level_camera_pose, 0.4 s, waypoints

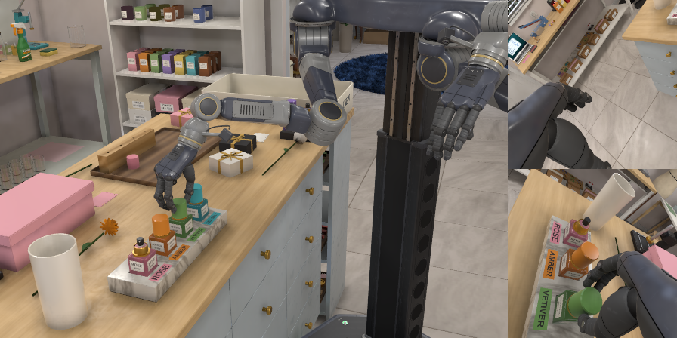R -200 616 1208, -1 100 -1, -70 -2 -71, 36, tips 13 20 124, 26 70 126, 6 72 126, -10 43 56, -22 42 50. L 350 387 972, 0 100 0, 75 0 66, 96, tips 15 12 123, 21 -106 124, 4 -106 125, -13 -107 122, -28 -104 102. Base. Camera 737, -1 40 91, 100 3 0
R450654552499600499430498429036t500500500i500500500m500500500r500500500l500500500 L588597493500600500575500566096t500500500i500500500m500500500r500500500l500500500 B500500500

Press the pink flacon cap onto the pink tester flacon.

R446643560499600499429499429050t502493501i499509500m500509500r500497508l500497506
